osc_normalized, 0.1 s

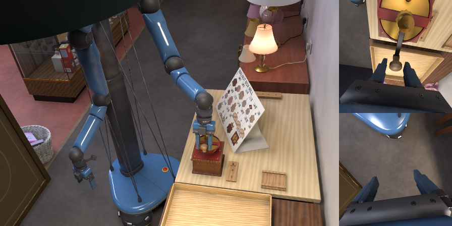R 132 -448 702, 0 0 -100, 98 22 0, 94. L 672 -71 1020, 15 -25 -96, 87 50 1, 44. Base. Camera 1433 -910 2111, -60 52 -61, 71 70 -10

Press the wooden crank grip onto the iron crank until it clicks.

[0.000, 0.000, 0.000, 0.000, 0.000, 0.000, -1.00, 0.000, 0.000, 0.002, 0.000, 0.000, 0.000, 0.05, 0.000, 0.000, 0.000]
